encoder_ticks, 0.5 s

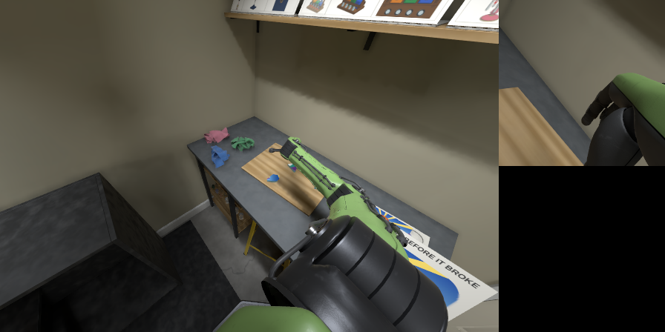R joints 9 53 77 -59 63, 492 -662 154, 12 -34 -93, 47 -81 36, 41, tips 15 9 124, 15 85 125, 7 44 74, -10 40 66. Torso joints 790. Base. Head -40 45. Camera 112 -58 730, 54 -45 -71, -64 -77 0
2149,2647,2921,1371,2767,41,15,9,124,15,85,125,7,44,74,-10,40,66,790,0,0,2048,1593,2560

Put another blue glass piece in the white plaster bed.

2251,2488,2851,1214,2638,41,15,8,124,15,85,125,7,44,74,-10,40,66,790,0,0,2048,1595,2560
